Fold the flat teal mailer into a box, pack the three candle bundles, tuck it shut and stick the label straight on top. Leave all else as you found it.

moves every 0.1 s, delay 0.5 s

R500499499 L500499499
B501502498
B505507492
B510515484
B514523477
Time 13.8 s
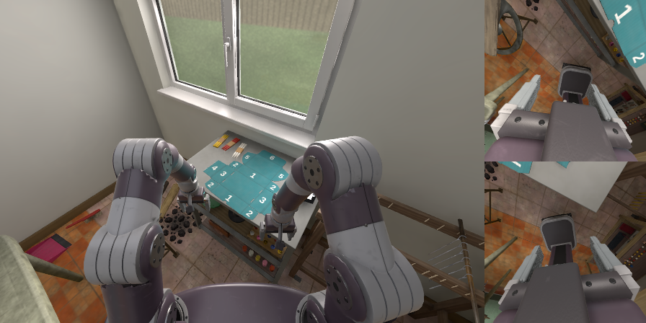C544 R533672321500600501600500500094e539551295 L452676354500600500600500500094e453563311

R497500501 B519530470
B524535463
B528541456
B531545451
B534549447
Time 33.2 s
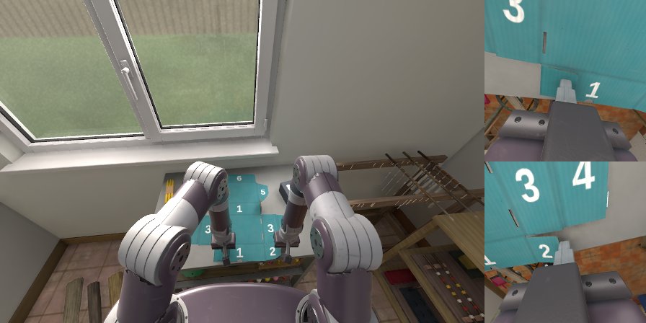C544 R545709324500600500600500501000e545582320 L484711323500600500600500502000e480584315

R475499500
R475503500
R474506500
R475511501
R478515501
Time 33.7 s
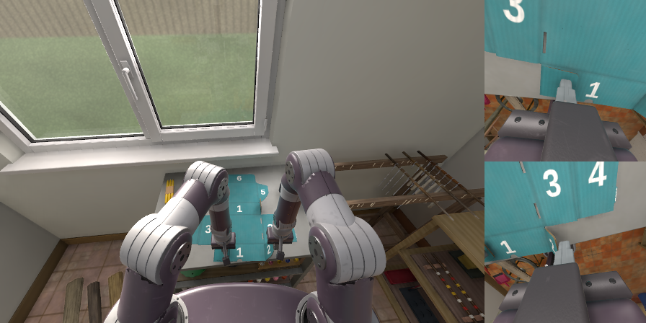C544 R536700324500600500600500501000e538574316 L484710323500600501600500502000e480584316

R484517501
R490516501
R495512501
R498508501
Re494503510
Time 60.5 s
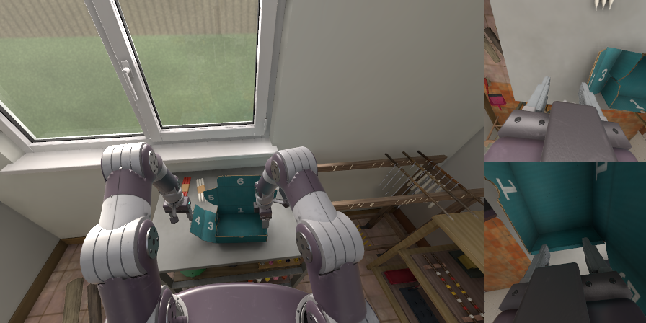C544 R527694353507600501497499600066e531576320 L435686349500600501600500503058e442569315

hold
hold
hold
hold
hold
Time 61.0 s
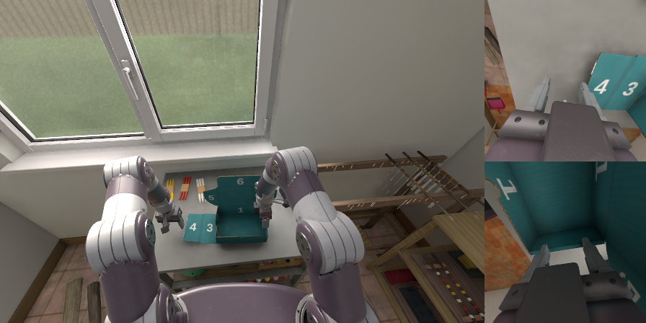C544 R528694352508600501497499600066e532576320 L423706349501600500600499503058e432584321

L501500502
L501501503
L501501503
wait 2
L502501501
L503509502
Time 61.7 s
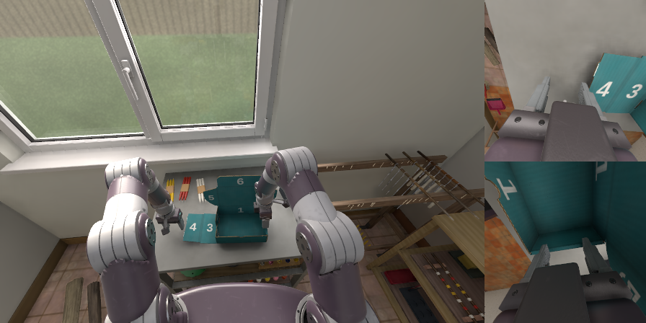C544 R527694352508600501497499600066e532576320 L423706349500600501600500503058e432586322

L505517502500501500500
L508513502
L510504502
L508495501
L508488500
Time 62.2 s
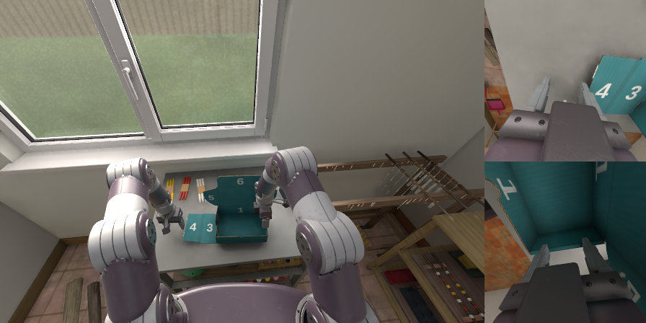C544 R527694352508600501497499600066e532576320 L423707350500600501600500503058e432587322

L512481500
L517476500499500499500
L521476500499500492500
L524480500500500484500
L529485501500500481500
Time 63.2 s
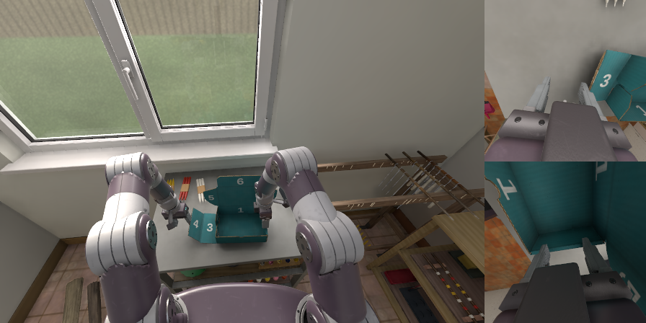C544 R527694352508600501497499600066e532576320 L435698351515599501599485502058e436580320

L536501501500500484500
L533498501500500489500
L532499501
L531501501500500500500
L528502501500500504500
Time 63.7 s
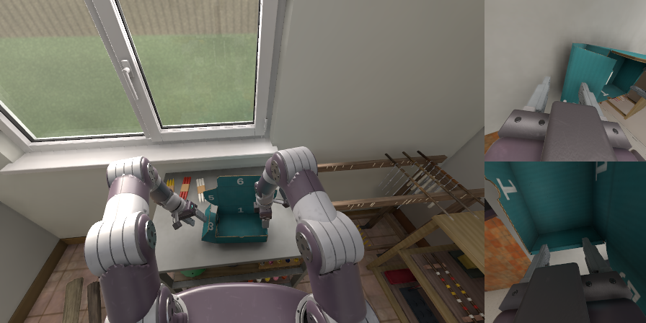C544 R527694352508600501497499600066e532576320 L455696351550587501587450502058e435584320

L524503501500500508500
L515509501499501512500
L506515501499501517500
L502517500499500519500
L500516500499500519500
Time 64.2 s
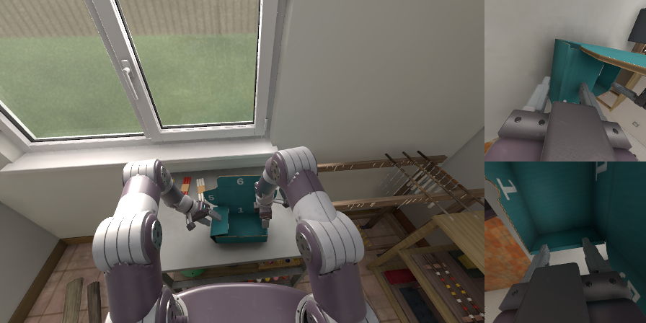C544 R527694352508600501497499600066e532576320 L472696351559580502580441502058e441588323

L497515501500500520500
L494515501500500520500
L491514501499500520500
L490512501499500518500
L494507501500500512500
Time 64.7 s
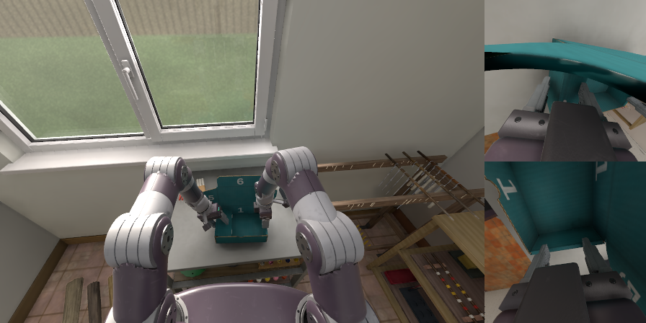C544 R527694352508600501497499600066e532576320 L478702351536593501593464502058e454585323

L497503500
hold
hold
hold
L499499501500500501460
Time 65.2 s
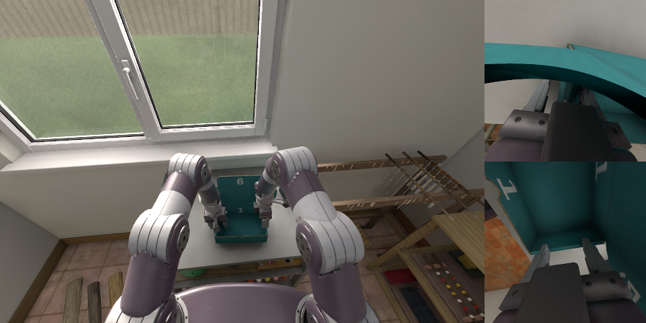C544 R527694352508600501497499600066e531576320 L474709351502600500600498502058e467587327

L498498501500500501460
L498498501500498500460
L496499499499497500470
L496500500500501501500
L497500500500505502500
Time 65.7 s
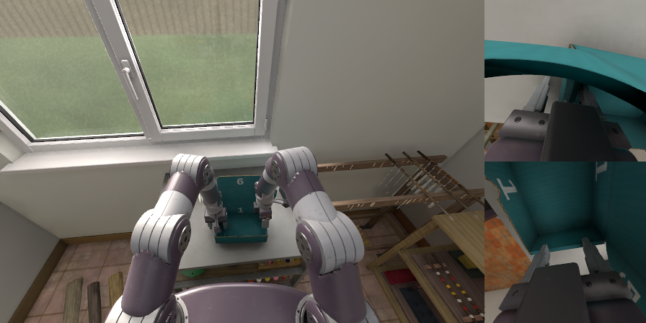C544 R527694352508600501497499600066e532576320 L473709351500600500600500502058e468587328

L499499500500503501500
L500499500500500500500
L500500500500499500500
hold
hold
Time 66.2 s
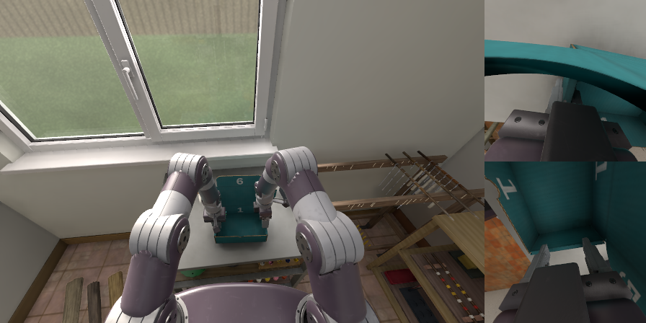C544 R527694353507600501496499600066e532576320 L472709351501600500600499502013e467586327

L500504500500500500506
L500508500
L500511500
L500513500
L500513500500500500506
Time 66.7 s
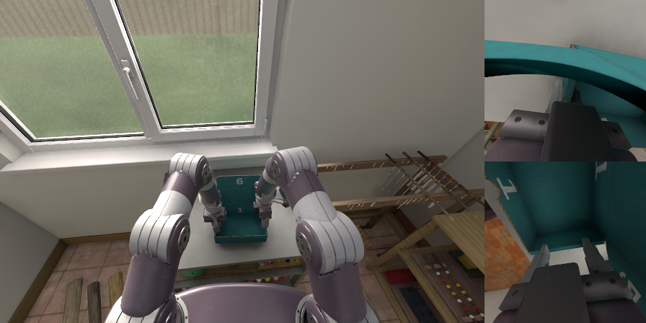C544 R527694353507600501496499600066e532576320 L472709351500600500600500502013e468587327

hold
hold
hold
L500506499498500500540
L500501499498500500540
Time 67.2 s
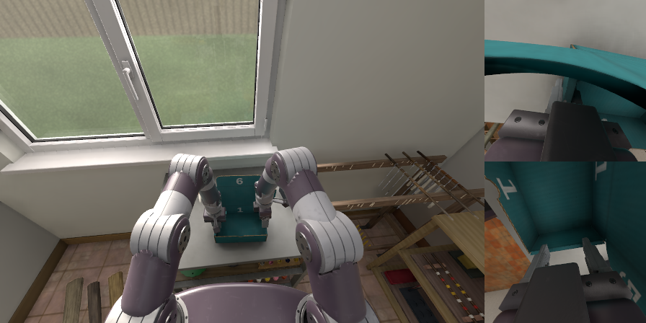C544 R527694353507600501496499600066e532577321 L472709352500600501600500502014e467587328

L501492501500500500522
L501487500
L501467500
L501448501500503500500
L501459500499515500500
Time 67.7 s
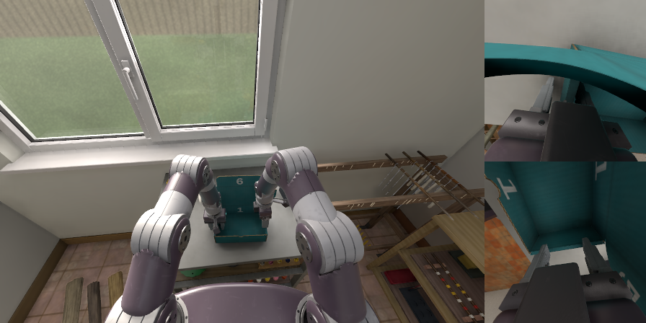C544 R527694353507600501496499600066e532576320 L472711351500600500600500502054e468589328

L501483500499529501500
L501494501499539501500
L501496500499543500500
L501497500499545500500
L501498500499545502500
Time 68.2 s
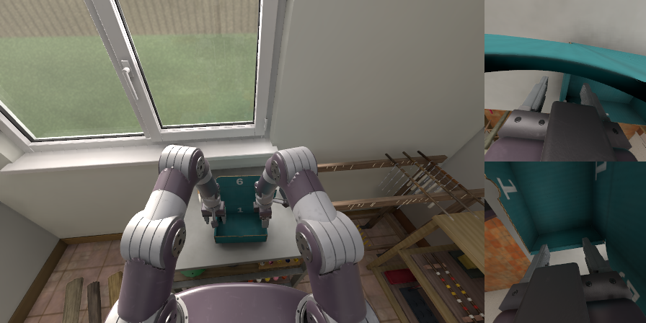C544 R527694353507600501496499600066e532576320 L472694351500600501600500498066e467576323

L502500501499545503500
L502501501498544503500
L501502500498541503500
L501503500499535503500
L502506500499520502500
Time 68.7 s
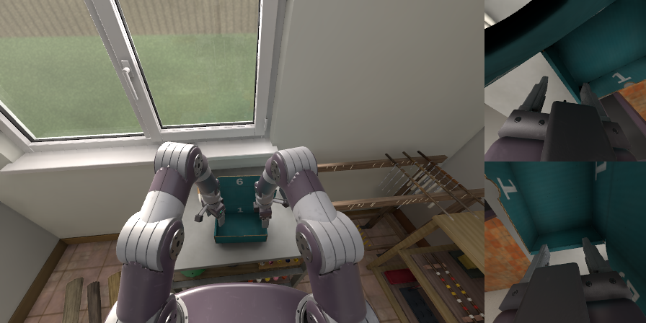C544 R527694353507600501496499600066e532576320 L472691351499600500570500429066e467572320

L501508500500507501500
L500510500
L500511500
L500511500
hold
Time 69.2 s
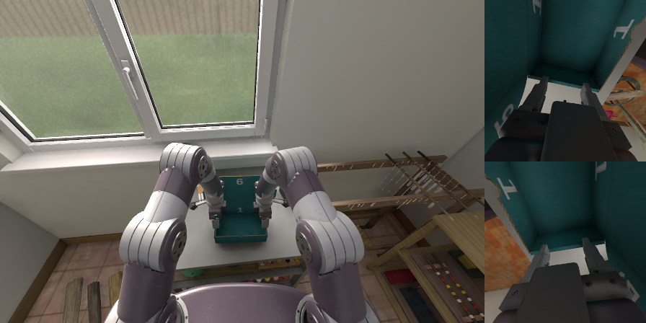C544 R527694353507600501496499600066e532576320 L473692351493600500504500400066e469573320

hold
hold
R503497496 L499497498500499500505
R505485492499502500500 L496486494
R508478485500508502500 L485482486501496499500
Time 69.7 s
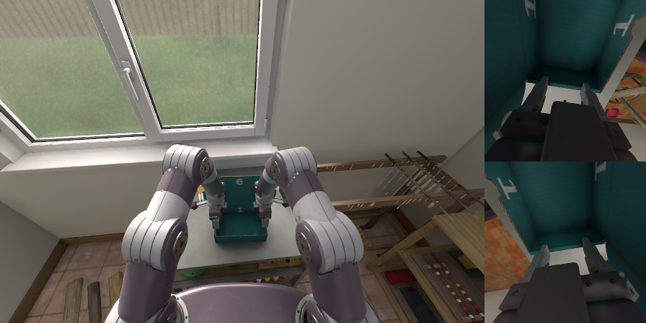C544 R527694353507600501496499600066e531577321 L473694352493600500502501400066e470575322

R511480475500516505500 L471488478502491498500
R511487477499527508500e509489493 L460499488503486498500e471493504
R510494485498537510500 L453507506504482498500
R509498492497541511500 L453510522505478497500
R510498493497541511500e522495500 L456508531505476497500e480508504
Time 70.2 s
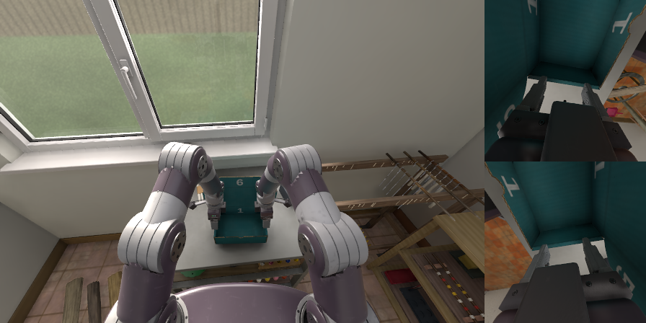C544 R528690349507600500499500600066e532573316 L471690348493600500503500400071e469572317

R510496492498541512500 L460503537506474497500e471515507
R510496491498541512500 L465501540507472496500e474517509
R510496492498542511500 L471501546507469496500e480519511
R510496494498540511500 L477501550508467495500
R510497495499534509500 L486500555509464495500
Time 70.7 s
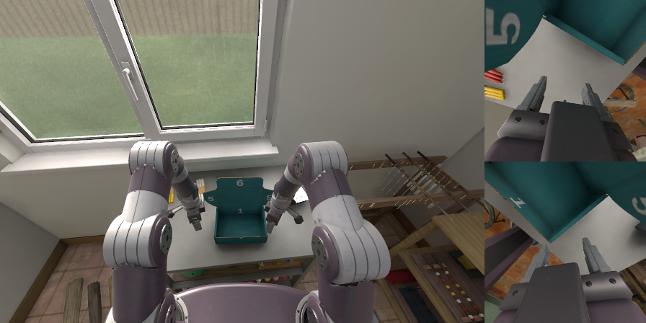C544 R534687341489599499556507583066e542567313 L449693351498600505534506406071e453571320

R508498496499526507500 L495500556509461495500
R504499497499515504500 L506501555510459494500
L516502554511458494500
L525505548510458494500
L529509541510461494500
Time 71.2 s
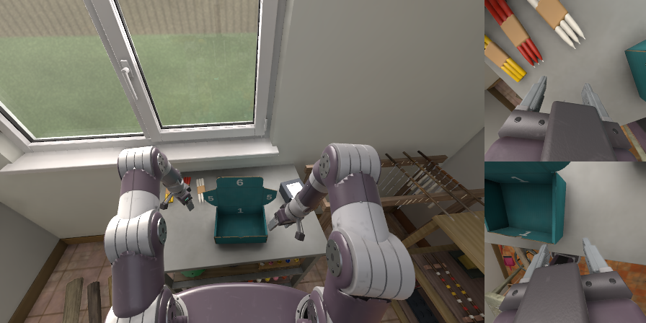C544 R540684338471595512594526522066e554564308 L432693375500599517580510441071e440579324

L522517526507475496500
R500499499 L512523512503490499500
L504516504
hold
hold
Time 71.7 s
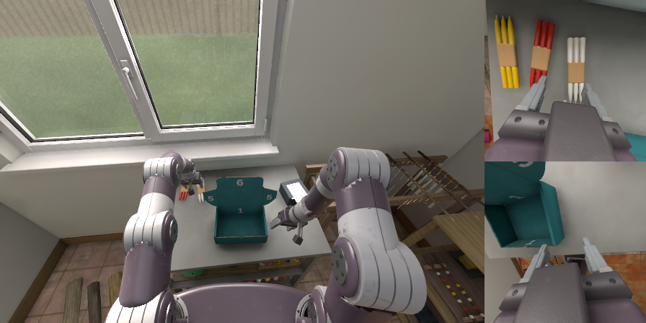C544 R541683337469594516595531503066e556564304 L439695403493595530599503514071e446595331

L502499499
hold
hold
R501500498 L500499498
L500499497
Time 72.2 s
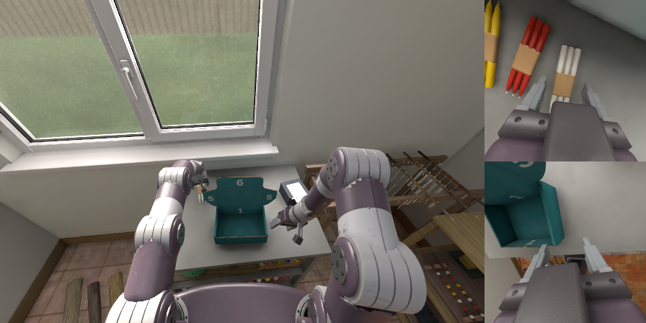C544 R541683337469594516595531504066e556564304 L443702408489594532596501530071e451607334

hold
hold
hold
L498509501500502500500
L497518503501503500500
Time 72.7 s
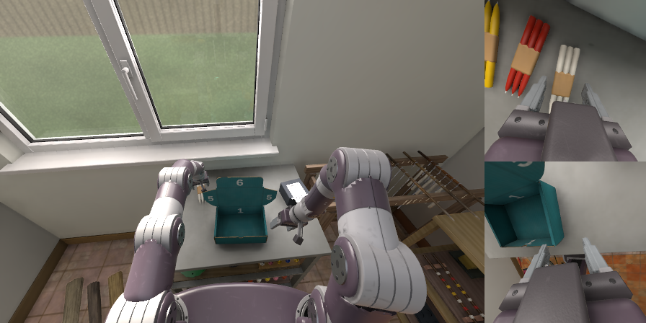C544 R542683337469594516595531504066e556564304 L444702408490594533596500529071e451607334

L497520502501503500500
L499515500
L500508499500500500500
hold
hold
hold
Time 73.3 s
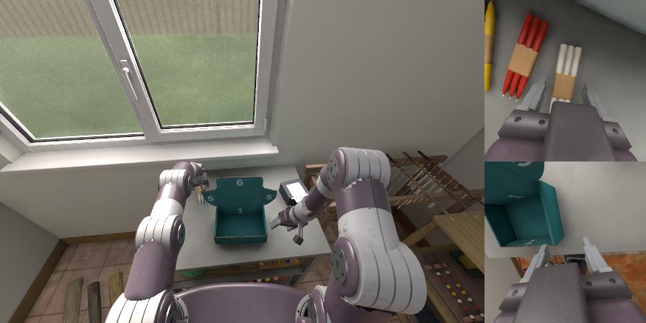C544 R541683337469594516595531504066e556564304 L443706409490594533596500527071e451611334

hold
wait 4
L499499499500500500460
L499499499500500500460
L500499498500500500460
L500499498500500500490
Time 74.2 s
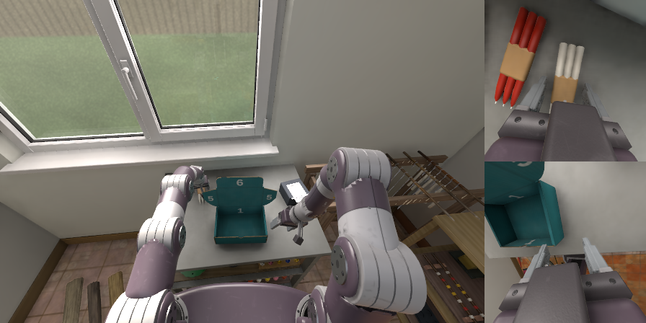C544 R541683337469594516595531504066e556564304 L443711409491594533597500526071e450615334

L500499499500500500490
L500499499500500500490
L499492498
L498479497
L491471491500508499500
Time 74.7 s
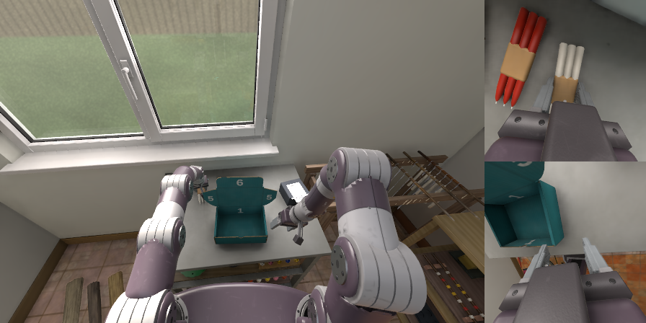C544 R542683337469594516595531504066e556564304 L443711409491594533597500526045e450615334

L481472481500522499500
R500499498 L475477472500532500500
L474482467499536500500
L481487461499532500500
L493489454500522500500
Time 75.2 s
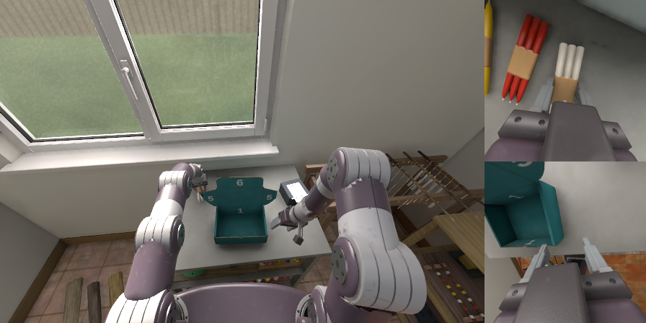C544 R541683337469594516595531504066e556564304 L442705408491594534597500524045e450611334

L503491449500514500500
L509492446499511500500
L513493445499511500500e499476481
L514494445499511500500e501478481
L515495446499510500500
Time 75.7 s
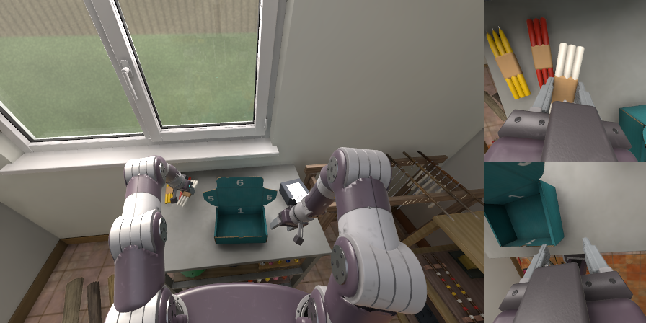C544 R542683337469594516595531504066e557564304 L431696392510594533595500470045e437592328

L517494447499510499500
L524494451499513499500
L534494459499517500500
L544495472499521500500
L551496486499523499500
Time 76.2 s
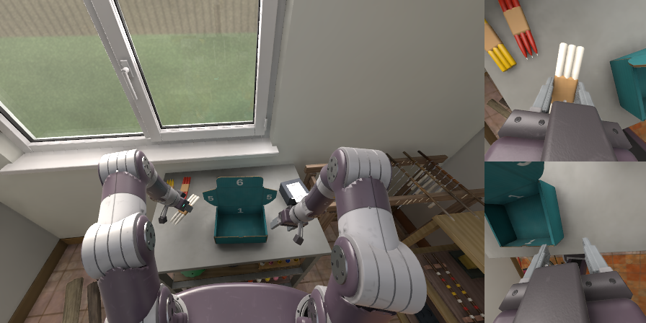C544 R542683337469594516595531504066e556564304 L436691364516594531587501451045e435576317

L554497496499523499500
L554496501500523499500
L554496502500523499500
L554496502500523499500
L555496502500523499500
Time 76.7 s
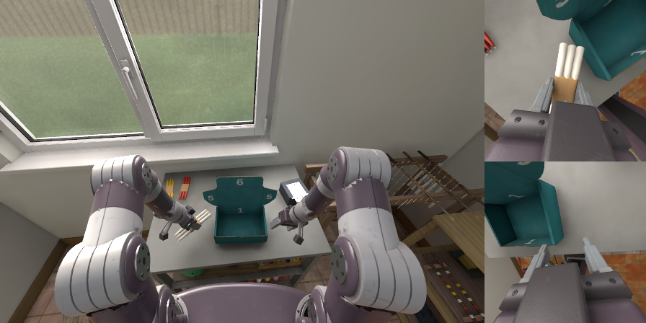C544 R542683337469594516595531504066e556564305 L453688344524594524568501427045e442570306

L554496503500522499500
L548498503500520499500
L538502502500516499500
L525504501501510499500
L511502500501505499500
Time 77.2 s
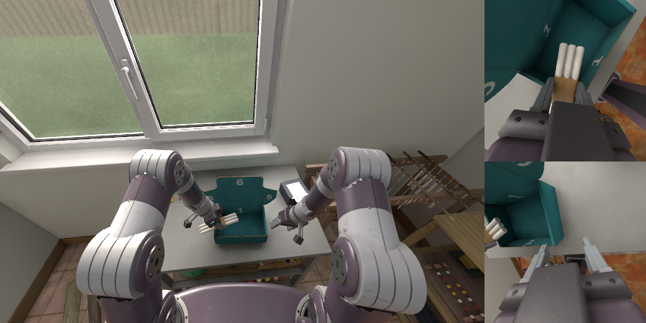C544 R542683337469594516595531504066e556564304 L482687344532594511532500405045e458569310

hold
L499499499500500500500
hold
hold
L500510504
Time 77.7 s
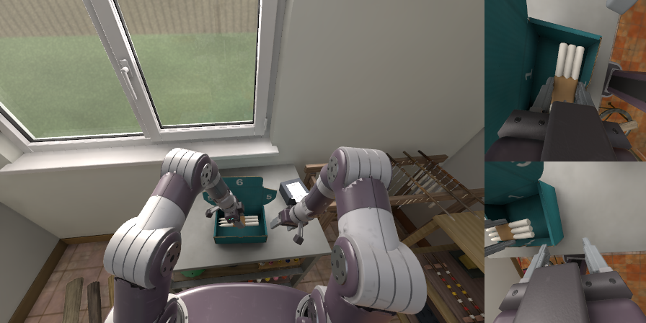C544 R541683337469594516595531504066e556564304 L502688346534594502504500400045e472572313

L500520509
L499526511
L499529509e502527516
L499532506e502528516
L499531503501501500500e502528512
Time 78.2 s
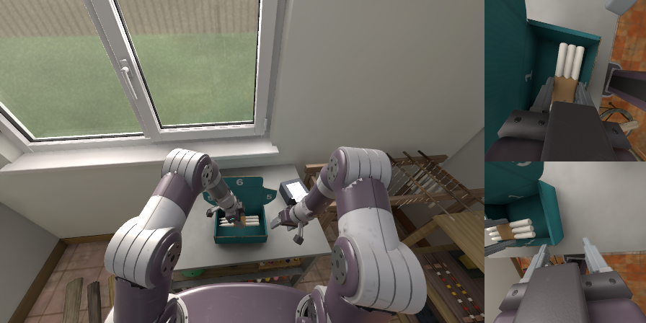C544 R541683337469594516595531504066e556564304 L502688346534594502504500400045e472573313

L499523501e501522507
Re500501501 L499513500e500514502
L499505499
hold
hold
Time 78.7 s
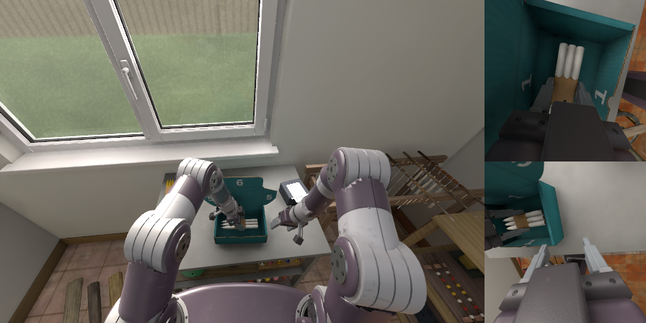C544 R542683337469594516595531504066e556564304 L502705351534594501503500400045e473586321

L500499499500500500526
L500496499
L500485498
L499472495
L498460490
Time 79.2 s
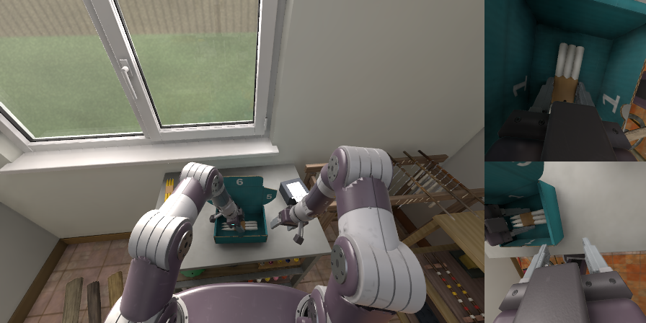C544 R542682337469594516595531504066e556563304 L502709351534594501503501400045e474592323

L495454486500499500500
L480458486500494500500
L464468490500488499500
L453479494500485499500
L447485498500484500500
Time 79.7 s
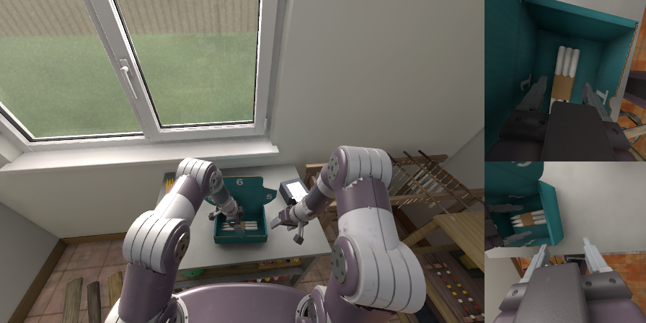C544 R541682337469594516595531504066e556563304 L502701350534594502503501400071e473586320

L446488502500482500500e467487495
L447489507500480499500
L447491512500478499500
L448493517501477500500
L451495525501475500500
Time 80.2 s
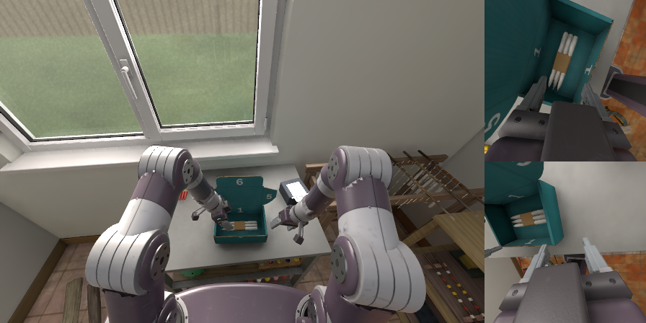C544 R542682337469594516595531504066e556563304 L486683346534593509521502402071e463568311

L454498531501473500500
L459502538501473500500
L463505543502473500500
L468507546502474500500
L473509548502475500500
